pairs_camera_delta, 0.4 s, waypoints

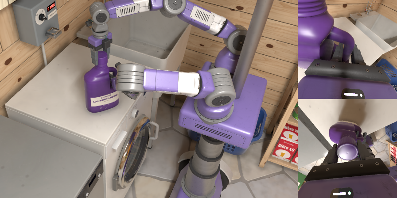R -210 -178 1498, -7 72 69, 65 -49 58, 57. L -165 -110 1620, -45 -31 84, 89 -27 37, 28. Camera 1206, 7 -72 -69

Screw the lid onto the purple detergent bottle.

R: position x=-2 y=+21 z=+20 rotation rx=-0.7 ry=+7.5 rz=+7.2 grip=-10 | L: position x=+1 y=+0 z=+1 rotation rx=+0.0 ry=+0.3 rz=+0.1 grip=-28
